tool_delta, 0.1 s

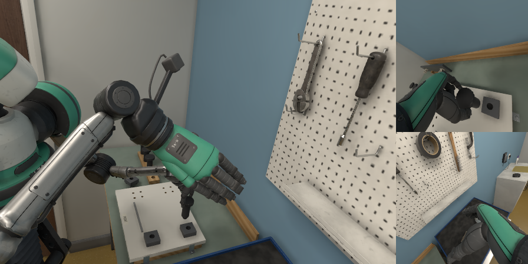R 62 277 431, 40 67 63, 77 13 -63, 96, tips 15 -12 123, 21 106 124, 4 106 125, -13 107 122, -28 104 102. L 36 716 847, 0 100 -1, -43 -1 -90, 32, tips 14 -14 124, 14 -77 125, 6 -45 62, -10 -43 56, -22 -42 51. Base. Camera 852, 5 44 90, 99 -11 0

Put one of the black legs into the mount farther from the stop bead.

R500500500 L525519505500500500485t501479497i503520496m500500500r500500500l501501501 B500500500
